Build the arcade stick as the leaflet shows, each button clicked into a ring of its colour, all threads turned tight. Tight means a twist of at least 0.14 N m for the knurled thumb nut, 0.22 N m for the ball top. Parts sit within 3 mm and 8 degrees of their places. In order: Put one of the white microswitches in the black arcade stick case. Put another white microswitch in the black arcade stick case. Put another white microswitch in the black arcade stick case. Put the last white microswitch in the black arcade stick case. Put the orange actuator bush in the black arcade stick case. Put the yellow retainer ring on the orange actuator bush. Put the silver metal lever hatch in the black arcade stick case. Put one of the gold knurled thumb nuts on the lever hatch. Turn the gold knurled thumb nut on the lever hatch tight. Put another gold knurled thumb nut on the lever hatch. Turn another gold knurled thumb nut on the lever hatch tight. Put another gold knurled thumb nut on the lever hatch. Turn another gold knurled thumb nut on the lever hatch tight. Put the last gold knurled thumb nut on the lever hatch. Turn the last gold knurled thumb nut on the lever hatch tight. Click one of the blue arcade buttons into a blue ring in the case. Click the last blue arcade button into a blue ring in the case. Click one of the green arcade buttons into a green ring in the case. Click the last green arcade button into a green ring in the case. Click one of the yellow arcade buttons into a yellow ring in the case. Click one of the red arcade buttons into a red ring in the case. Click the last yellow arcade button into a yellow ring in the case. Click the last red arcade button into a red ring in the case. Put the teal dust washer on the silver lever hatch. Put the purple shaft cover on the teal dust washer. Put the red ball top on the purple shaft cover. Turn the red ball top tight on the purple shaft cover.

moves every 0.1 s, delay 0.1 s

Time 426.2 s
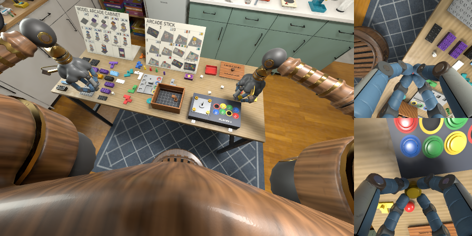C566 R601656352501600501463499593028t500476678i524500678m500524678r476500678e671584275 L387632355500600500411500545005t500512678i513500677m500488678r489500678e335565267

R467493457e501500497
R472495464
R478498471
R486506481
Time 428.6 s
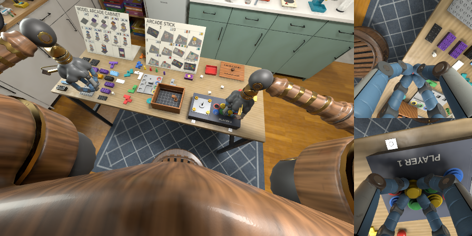C566 R586661333500600500463500593028t500476678i524500678m500524678r476500678e671591271 L388632355500600500411500545005t500512678i513500677m500488678r489500678e335565267

hold
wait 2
Rt500503499i495500498m500495498r506500498
Rt500501500i499500500m500499500r501500500
Rt500499500i501500500m500501500r499500500
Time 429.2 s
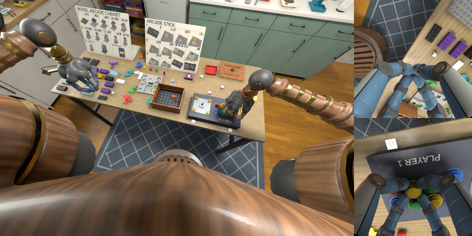C566 R586661333500600500463500593029t500476678i524500678m500524678r476500679e671591271 L388632355500600500411500545005t500512678i513500677m500488678r489500678e335565267

Rt500499500i502500500m500502500r499500500
Rt500498499i502500499m500502499r498500499
Rt500497499i503500499m500503499r497500499
Rt500497500i503500500m500503500
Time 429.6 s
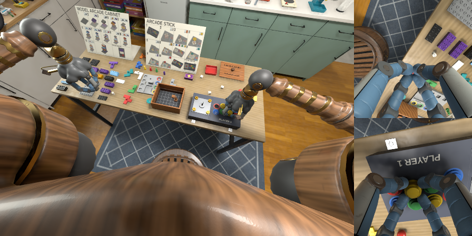C566 R586661333500600500463500593033t500474678i526500678m500527678r474500679e671591271 L388632355500600500411500545005t500512678i513500677m500488678r489500678e335565267

Rt500497500i503500500r496500500
Rt500498501i503500501m500502501
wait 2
R501501501t500499500
Rm500501500
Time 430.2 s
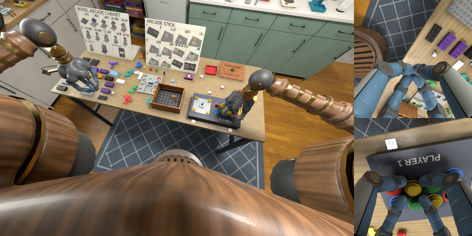C566 R586661333500600500463500593040t500470679i530500679m500530678r470500678e671591271 L388632355500600500411500545005t500512678i513500677m500488678r489500678e335565267

hold
R501499501
R501494501
R502492501t500505500i495500500m500495500r505500500e500489508
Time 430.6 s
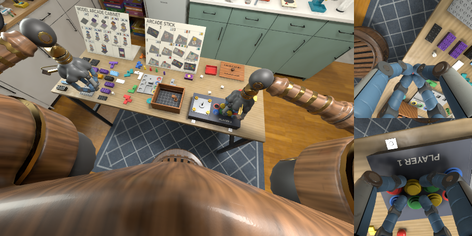C566 R586660333500600501463499593042t500469679i530500679m500530678r470500678e671590271 L388632355500600500411500545005t500512678i513500677m500488678r489500678e335565267

R502492501t500511500i489500500m500490500r510500500
R501495501t500512500i488500500m500489500r511500500
R501498501t500512500i487500500m500488500r512500500
Rt500504500i497500499m500494500r506500500
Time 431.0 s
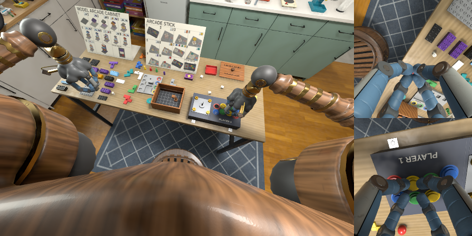C566 R586657333500600501463499593019t500482679i519500679m500520679r480500679e672587272 L388632355500600500411500545005t500512678i513500677m500488678r489500678e335565267

Rt500504498i493500497m500494497r506500497
Rt500502500i497500500m500498500r502500500
Rt500501500i499500500m500499500r501500500
Rt500502499i497500498m500496499r504500499
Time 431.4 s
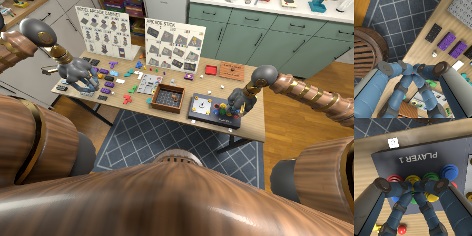C566 R586656333500600500463500593011t500485678i515500678m500516678r484500678e672587271 L388632355500600500411500545005t500512678i513500677m500488678r489500678e335565267

Rt500501500i498500500m500499500r501500500
Ri499500500m500499500r501500500
R501504501t500503499i496500498m500496498r504500498
R501508501t500500501i500500501m500500501r499500501
R501511501t500501500i499500500m500499500r501500500
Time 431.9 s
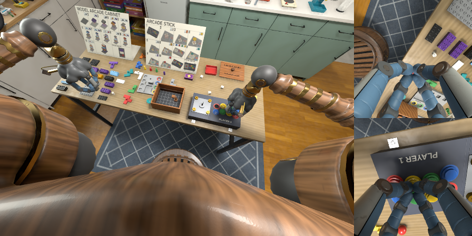C566 R586658333500600500463500593006t500487678i512500677m500513678r487500677e671588271 L388632355500600500411500545005t500512678i513500677m500488678r489500678e335565267

R501512501t500502499i497500499m500498499r502500499
R501512501t500501500i499500500m500499500r502500500
R502514500t500503499i497501499m500497499r503500499
R502516500m500497499
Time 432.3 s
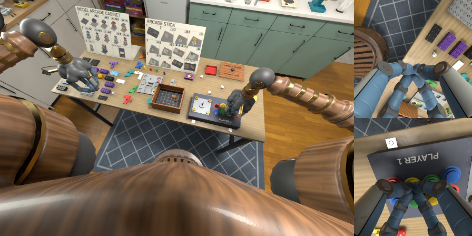C566 R587660334500600501463499593006t500487679i511499677m500512677r488500677e672589271 L388632355500600500411500545005t500512678i513500677m500488678r489500678e336565268

Rt500505497i495501497m500494497r505500497
R502513500t500507496i490501495m500490495r509500495
R502507500
R502500501t500507496
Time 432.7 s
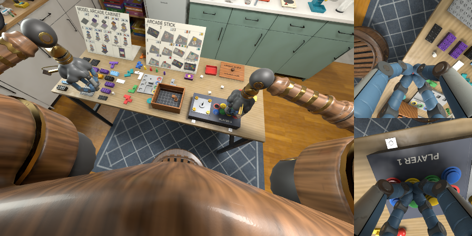C566 R586660333500600501463499593004t500488678i510500677m500511677r489500677e671590271 L388632355500600500411500545005t500512678i513500677m500488678r489500678e336565268

R502495501
R501492500
R501495500t500499501i502500502m500502502r497500502
Rt500501500i501500500m500501500r499500501
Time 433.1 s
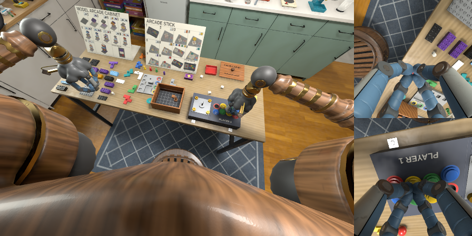C566 R586657333500600501463499593004t500488678i511500678m500512678r489500677e672588271 L388632355500600500411500545005t500512678i513500677m500488678r489500678e335565267

Rt500504498i495500497m500495497r504500498
Rt500501500i500500501m500499500r501500501
R502499503t500495500i506500501m500505501r495500501
R506493508t500489500i512500501m500511501r489500501
R514491516t500485500i516500500m500515500r484500500
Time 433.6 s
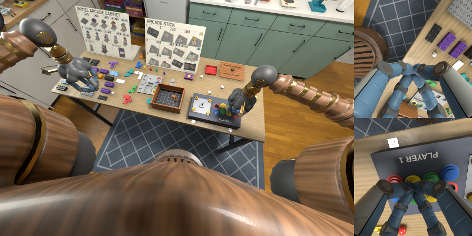C566 R587656334500600501463499593010t500485679i514500679m500514679r486500679e672587272 L388632355500600500411500545005t500512678i513500677m500488678r489500678e335565267

R523496527t500486500i515500500m500515500r485500500
R532502539e499489510
R538505547500499500500e499489512
R541505552500499500500t500499500e497490516
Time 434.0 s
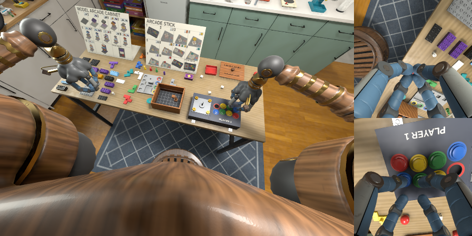C566 R598654347500600500463500593040t500470679i530500678m500530678r470500678e672583274 L388632355500600500411500545005t500512678i513500677m500488678r489500678e335565267

R542505553500499500500e495491520
R543505553e494493521
R543505553501499499500e493495522
R543505553e491493526
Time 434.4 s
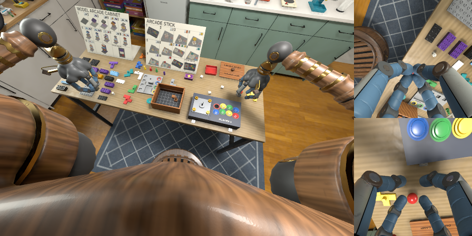C566 R616655369499600499462501592042t500469679i531500679m500531679r469500679e669582282 L388632355500600500411500545005t500512678i513500677m500488678r489500678e335565267

R543505554e489492529
R543505554501499499500e487493530
R543506553e484494533
R542506552e481495535
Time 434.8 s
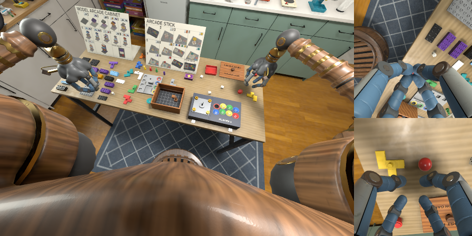C566 R634657392499600498460501592042t500469679i531500679m500531679r469500679e663580296 L387632355500600500411500545005t500512678i513500677m500488678r489500678e335565267

R540505551502499499500e479493536
R538505548e476493537
R535505543e474494536
R530505538e472494535
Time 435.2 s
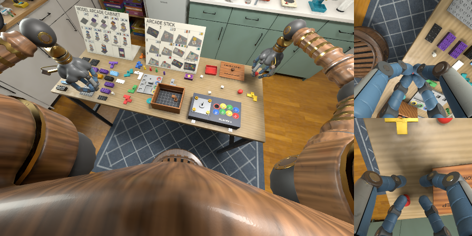C566 R649658410499600499459500591042t500469679i531500679m500531679r469500679e655579309 L387632355500600500411500545005t500512678i513500677m500488678r489500678e335565267

R523504530501499498500
R517503522
R510503512
hold
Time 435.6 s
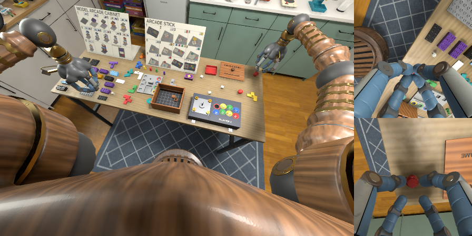C566 R659658423499600499459500591042t500469679i531500679m500531679r469500679e641578323 L388632354500600500411500545005t500512678i513500677m500488678r489500678e335565266

R501503502
hold
hold
hold
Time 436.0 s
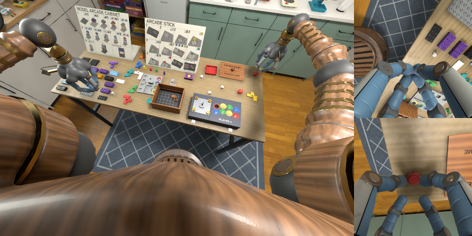C566 R659658424500600500458500591042t500469679i531500679m500531679r469500679e641578323 L387632354500600500411500545005t500512678i513500677m500488678r489500678e335565266

R501503502
hold
hold
R501513502
R501523502
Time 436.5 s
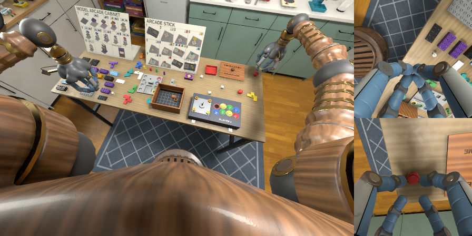C566 R659659424500600500458500591042t500469679i531500679m500531679r469500679e641578323 L388632354500600500411500545005t500512678i513500677m500488678r489500678e335565266

R501527502
R502523502
R502521502
R501519502
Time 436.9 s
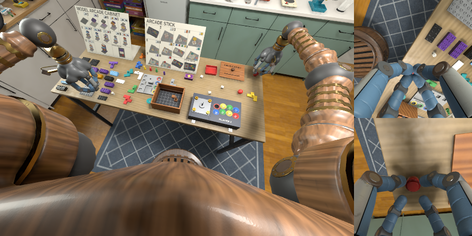C566 R659668424500600500458500591042t500469679i531500679m500531679r469500679e639583325 L388632354500600500411500545005t500512678i513500677m500488678r489500678e335565266

R501512502
hold
hold
hold
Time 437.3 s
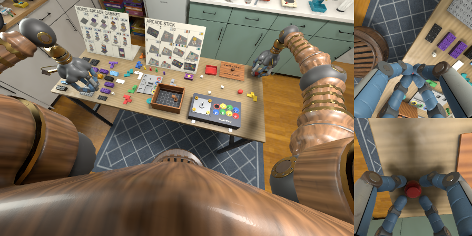C566 R659672424500600500458500591042t500469679i531500679m500531679r469500679e637585325 L388632354500600500411500545005t500512678i513500677m500488678r489500678e335565266

hold
Rt500505500i496500500m500496500r504500500
hold
R501503502500500501500t500505500i496500500m500496500r504500500
Rt500505500i495500500m500495500r505500500
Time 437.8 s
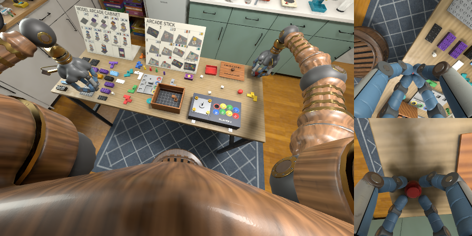C566 R660672424500600500458500591035t500473679i528500679m500528679r472500679e637585325 L388632354500600500411500545005t500512678i513500677m500488678r489500678e335565266

hold
Rt500501500i498500500m500498500r502500500
Rt500503498i496500498m500496498r504500498
Rt500506496i492500495m500491495r508500495
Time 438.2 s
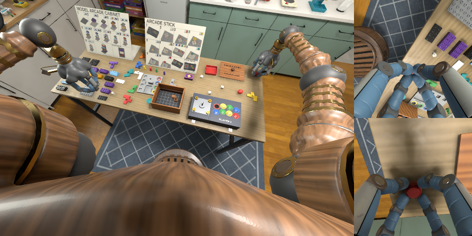C566 R659672424500600500458500591031t500475680i526500679m500526679r475500679e637585326 L388632354500600500411500545005t500512678i513500677m500488678r489500678e335565266

Rt500508495i489500494m500488494r511500494
Rm500489494r510500495
Rt500507497r509500496
hold
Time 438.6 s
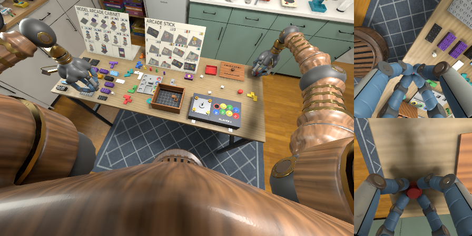C566 R659672424500600500458500591029t500477678i524500678m500525678r476500678e637585326 L388632354500600500411500545005t500512678i513500677m500488678r489500678e335565266

hold
R498494498
R492487493e523488482
R484489486
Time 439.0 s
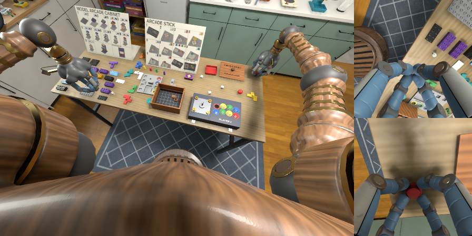C566 R658670423500600500459500591029t500476678i524499678m500525678r476499678e641583322 L388632354500600500411500545005t500512678i513500677m500488678r489500678e335565266

R476494479500499500500
R468496472
R462496467499498501500
R456495462e524496470
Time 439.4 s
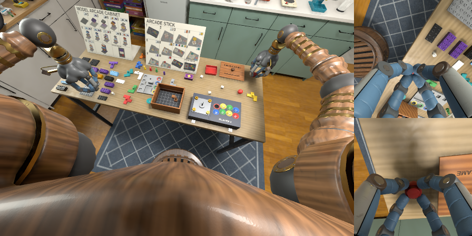C566 R648666415501600501458500591029t500476678i524499678m500525678r476499678e651583312 L387632354500600500411500545005t500512678i513500677m500488678r489500678e335565266

R453494459499498501500e521495472
R451493457e517497475
R450494457499498502500e513499479
R450494457e510497484
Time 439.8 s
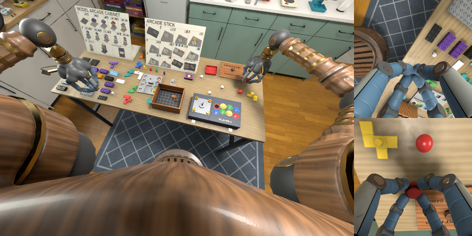C566 R625662395501600501455500589029t500476678i524499678m500525678r476499678e662583296 L387632355500600500411500545005t500512678i513500677m500488678r489500678e335565267

R450494457498498501500
R451494457498498501500
R450494458
R450494458499498501500e500498501
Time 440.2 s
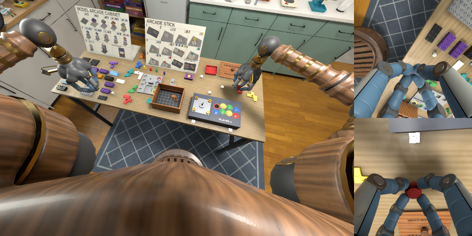C566 R603658376501600501453500588029t500476678i524499678m500525678r476499678e665584291 L388632355500600500411500545005t500512678i513500677m500488678r489500678e335565267

R451493457
R452493459499498501500
R454494461
R460496466498498501500e491500517
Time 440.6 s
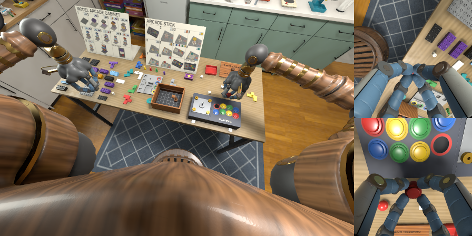C566 R582655357501600501451499587029t500476678i524499678m500525678r476499678e664585293 L388632355500600500411500545005t500512678i513500677m500488678r489500678e335565267

R468497472
R479504482
R488512490i490501495m501490495r508501496
R495512496
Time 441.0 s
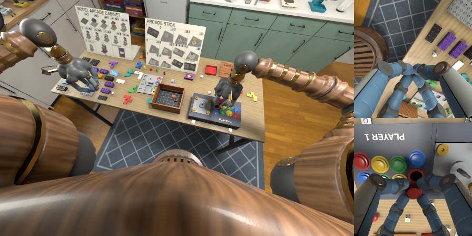C566 R570654347501600501450500586029t500476678i524499678m500525678r476499678e662586296 L388632355500600500411500545005t500512678i513500677m500488678r489500678e335565267

hold
hold
hold
hold
hold
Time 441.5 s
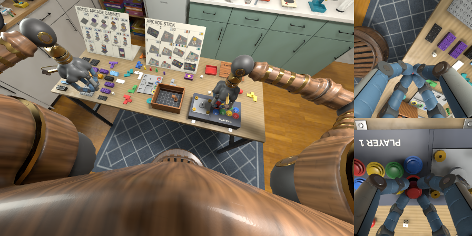C566 R569656345500600500450500586029t500477678i524500678m500525678r476500678e661588296 L388632355500600500411500545005t500512678i513500677m500488678r489500678e335565267

R501501501
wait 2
R501507500
R501512500
R501514500
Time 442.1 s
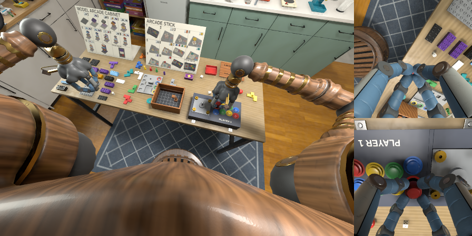C566 R568658345500600500450500586029t500477678i524500678m500525678r476500678e661589296 L388632355500600500411500545005t500512678i513500677m500488678r489500678e335565267

R502514501
R502510501
hold
hold
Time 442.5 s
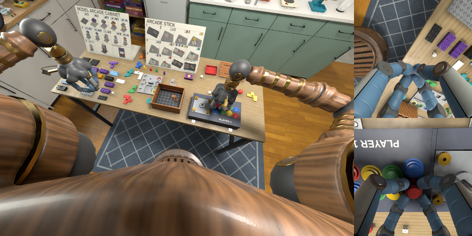C566 R569662345500600500450500586029t500477678i524500678m500525678r476500678e661591295 L388632355500600500411500545005t500512678i513500677m500488678r489500678e335565267

Rt500504498i495500498m500495498r504500498
R501502501t500499500i499500500m500499500r501500500
Ri501500500m500501500r499500500
Rt500498500i501500500m500501500r498500500
R501502501t500498500i502500499m500502499r497500500
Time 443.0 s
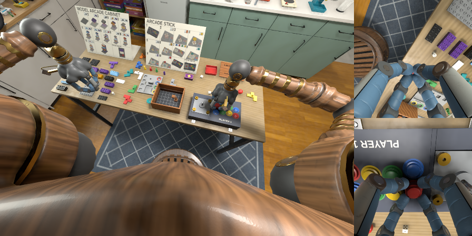C566 R569661345500600500450500586032t500475679i526500679m500527679r476500678e661591295 L388632355500600500411500545005t500512678i513500677m500488678r489500678e335565267

Rt500497500i502500499m500503499r496500500
Rt500497500i503500500m500503500r495500501
Ri502500500m500502500r495500501
Ri501500500m500500501
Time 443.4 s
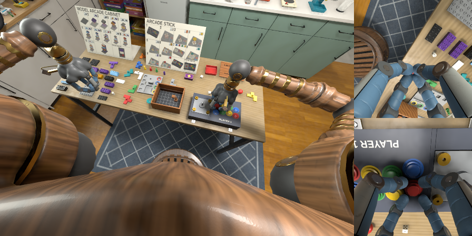C566 R569662345500600500450500586037t500472679i528500678m500529678r474500677e661591295 L388632355500600500411500545005t500512678i513500677m500488678r489500678e335565267

Rm500499500r496499501
Rr496499501
hold
R502501501
hold
R501499501r497498501
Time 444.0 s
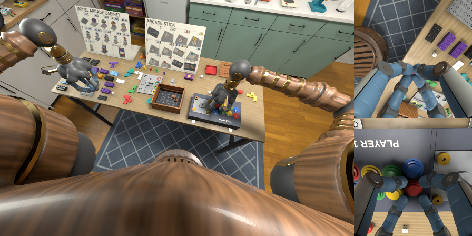C566 R569661345500600500449500586038t500472678i529500678m500529678r471501677e661590295 L388632355500600500411500545005t500512678i513500677m500488678r489500678e335565267

R500495501
R500492501t500505501i496500501m500496501r502499502
R501491501t500510500i491500501m500491501r509501501
R501494502t500512500i490500501m500489501r511501501
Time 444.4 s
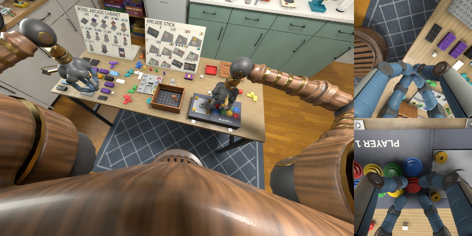C566 R568657345500600500450500586031t500476679i526500679m500526679r471499679e661589296 L388632355500600500411500545005t500512678i513500677m500488678r489500678e335565267

R501498501t500512500i488500500m500487500r513501500
R501501501t500505500i494500499m500493499r513500499
Rt500504500i494500499m500493499r507500499
Rt500501499i498500499m500498499r502500499
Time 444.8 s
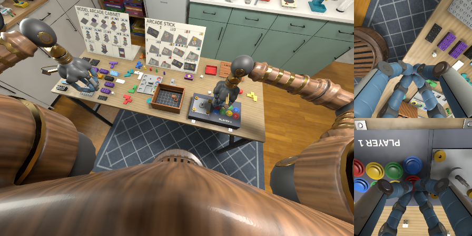C566 R568657345500600500450500586009t500486679i516500679m500515679r485500679e661588296 L388632355500600500411500545005t500512678i513500677m500488678r489500678e335565267

Rt500504498i494500497m500494497r504500497
Rt500501500i498500500m500499500r502500500
Rt500501499i498500499m500498499r502500499
Rt500502499i497500499m500497499r503500499
R501504501t500504498i495500497m500494497r506500497
R501509501t500503499i496500498m500496498r504500498
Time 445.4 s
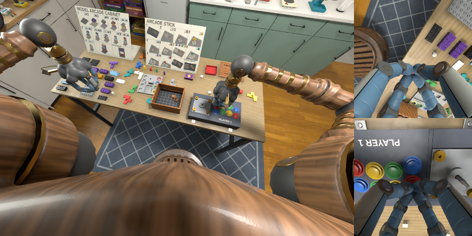C566 R568657345500600500450500586004t500488678i513500678m500512678r487500678e661588296 L388632355500600500411500545005t500512678i513500677m500488678r489500678e335565267

R502512501i497500499r503500499e498500504
R502512501t500501499
R501511501
R501514501t500504498i494500497m500493497r507500497
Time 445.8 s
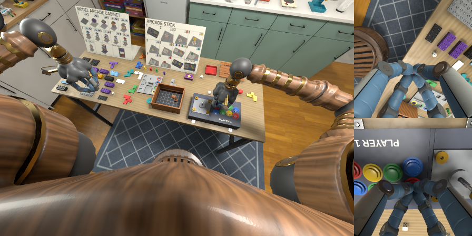C566 R568660346500600500450500586003t500489678i513500678m500511678r488500678e661589296 L388632355500600500411500545005t500512678i513500677m500488678r489500678e335565267

R502516501t500507496i490500494m500490494r510500494
hold
R501512501t500506497
R501505502
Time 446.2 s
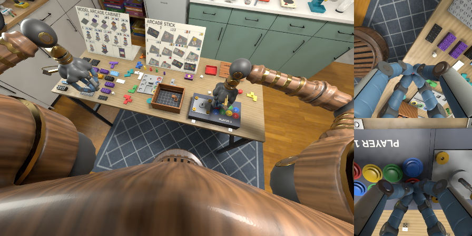C566 R569660346500600500450500586000t500490677i512500677m500510677r489500677e661590297 L388633355500600500411500545005t500512678i513500677m500488678r489500678e336565268

R501499502
R501494501
R501492500
hold
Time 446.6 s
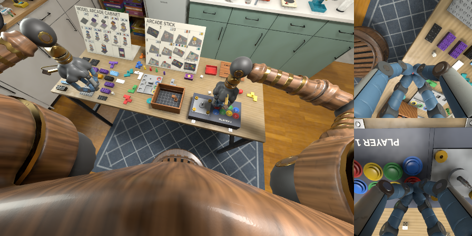C566 R568658345500600500450501586001t500490677i512500677m500510677r489500677e661589296 L388632355500600500411500545005t500512678i513500677m500488678r489500678e335565267

hold
hold
hold
R500490501t500503498i494500496m500494496r506500496
R497478502t500492501i506500500m500507500r494500500
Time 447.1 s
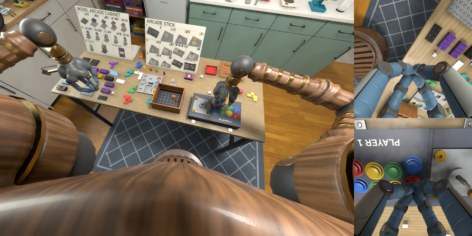C566 R568657346500600500450500586001t500490677i512500677m500510677r489500677e661588296 L388632355500600500411500545005t500512678i513500677m500488678r489500678e335565267

R484475505t500479502i519500502m500521502r481500502e490484525
R469481508t500478501i523500502m500525502r477500502e479486539
R453491512t500482501e464494552
R443499515e453501557
